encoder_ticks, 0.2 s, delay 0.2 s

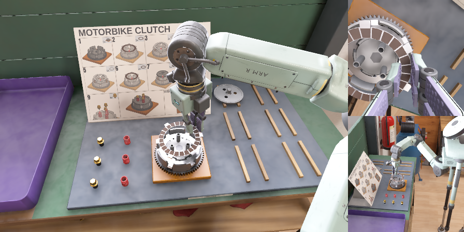R joints 47 116 -70 111 -64 102 39, 630 88 127, 6 -11 -99, 50 -86 12, 13. Torso joints 579. Camera 225 178 590, 69 -7 -72, -10 -100 0
2584,3372,1247,3307,1321,3204,2490,13,579

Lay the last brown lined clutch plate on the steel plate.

2586,3355,1220,3333,1299,3178,2506,7,579
